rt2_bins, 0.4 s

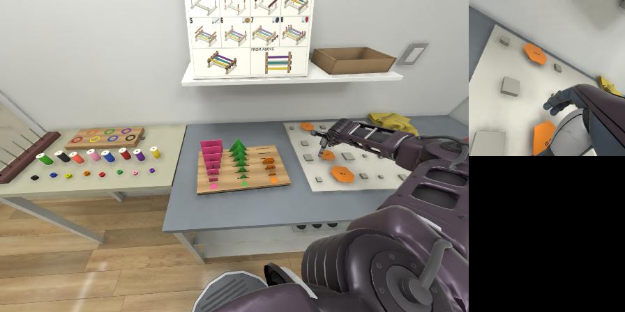R 384 -631 59, 0 -1 -100, 54 -84 1, 69, tips 13 -2 105, 20 80 106, 5 80 106, -8 34 55, -18 33 50. Base. Head -28 47. Camera 120 -41 557, 60 -32 -73, -47 -88 0

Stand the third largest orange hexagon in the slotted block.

0 115 105 121 129 126 117 37 128 128 128 128 128 128 128 128 128 128 128 128 128 128 128 128 128 128 128 128
